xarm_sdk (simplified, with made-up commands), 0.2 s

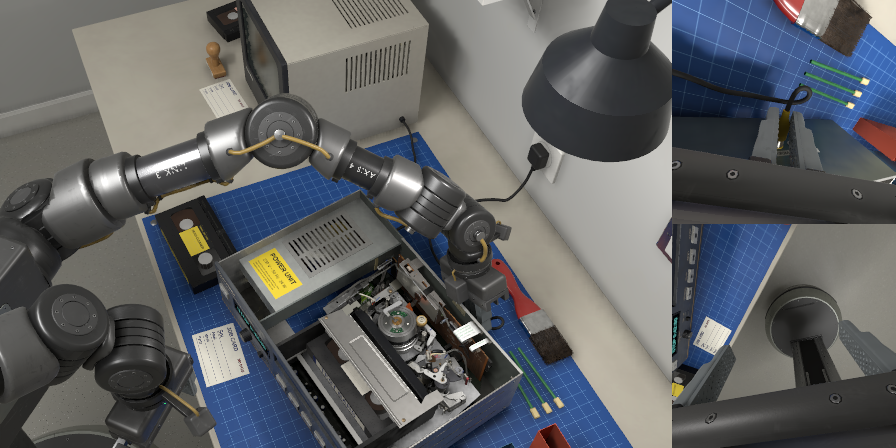R 382 56 253, 0 0 -100, 0 -100 0, 110. L 707 468 70, 31 -18 -93, 77 -53 36, 12. Camera 726 -224 1184, -23 56 -79, 93 37 0
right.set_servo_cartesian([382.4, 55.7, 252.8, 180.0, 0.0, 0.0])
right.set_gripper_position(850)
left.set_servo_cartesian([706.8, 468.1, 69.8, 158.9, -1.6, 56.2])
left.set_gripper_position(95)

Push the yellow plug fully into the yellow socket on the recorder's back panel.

right.set_servo_cartesian([382.6, 56.1, 252.7, 180.0, 0.0, 0.1])
left.set_servo_cartesian([707.8, 469.0, 69.7, 159.0, -1.5, 56.1])
left.set_gripper_position(1)
